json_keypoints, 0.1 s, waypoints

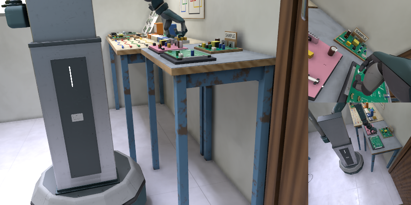R -36 -482 873, 0 0 -100, -23 -97 0, 5, tips 17 33 106, 18 61 108, 6 43 74. Base. Camera -1265 -79 993, 93 -21 -31, -24 -97 -6
{"arm": {"points": [-36.0, -481.9, 993.1, -33.1, -469.9, 873.1, -38.6, -494.0, 873.1], "thumb": [17.2, 32.7, 106.3], "index": [18.1, 61.3, 107.7], "middle": [6.2, 43.5, 74.2]}, "base": [0.0, 0.0, 0.000]}

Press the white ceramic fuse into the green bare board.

{"arm": {"points": [-11.6, -471.8, 992.9, -8.2, -460.1, 872.9, -14.0, -484.0, 872.9], "thumb": [17.3, 32.9, 106.3], "index": [18.0, 61.6, 107.8], "middle": [6.1, 44.0, 74.7]}, "base": [0.9, 0.0, 0.000]}
